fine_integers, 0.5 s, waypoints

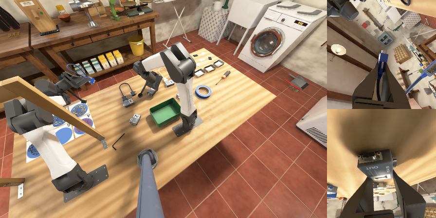R 419 -250 14, 24 -49 -84, 88 48 -3, 45. L 585 122 141, 26 -96 12, 82 15 -56, 14. Camera -100 -34 630, 46 -26 -85, -49 -87 0
41852,-24971,1450,13358,22670,-4251,4508,58493,12152,14100,5704,15476,-15197,1361

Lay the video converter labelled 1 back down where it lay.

40944,-24241,2104,13280,22879,-4523,6598,58494,12142,14123,5702,15478,-15198,915
